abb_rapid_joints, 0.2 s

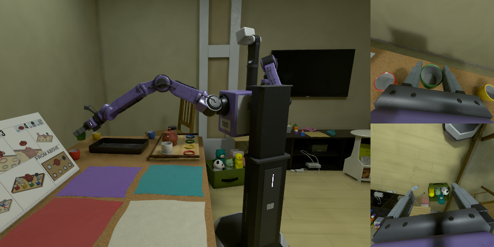R joints 151 0 -45 79 50 -96 -15, 475 -491 259, 0 0 -100, 0 100 0, 94. L joints 148 53 -56 63 -116 1 -59, 312 946 110, 26 81 -53, 95 -30 1, 50. Torso joints 675. Base. Camera -950 782 410, 91 -34 -22, -35 -94 -1
T_ROB_R: MoveAbsJ [151.3,-0.4,-44.7,79.1,49.5,-96.4,-15.1], vmax, fine, tool0;
T_ROB_R: g_MoveTo 94.0;
T_ROB_L: MoveAbsJ [147.5,52.8,-56.3,62.6,-116.2,0.7,-59.2], vmax, fine, tool0;
T_ROB_L: g_MoveTo 50.3;
Set_torso [675.4];
Set_base [0.0,0.0,0.0];

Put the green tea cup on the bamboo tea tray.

T_ROB_R: MoveAbsJ [151.3,-0.3,-44.7,79.0,49.5,-96.5,-15.0], vmax, fine, tool0;
T_ROB_L: MoveAbsJ [152.7,39.9,-58.0,80.2,-107.8,-11.1,-54.4], vmax, fine, tool0;
T_ROB_L: g_MoveTo 45.6;
Set_base [-0.1,0.0,0.0];
